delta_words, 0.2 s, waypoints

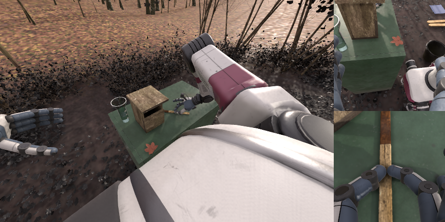R 65 553 569, -73 67 14, 10 -10 99, 1, tips 0 -14 145, 23 78 145, 0 5 145, -23 78 145. L -350 285 201, 77 48 42, 48 0 -87, 126, tips 0 76 145, 23 -74 147, 0 -74 147, -23 -74 147. Camera 573, 0 70 71, 100 0 0

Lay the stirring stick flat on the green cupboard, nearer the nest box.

R down 2 tipaway 0 open 76t500455505i500496501m500552506r500497501 L away 1
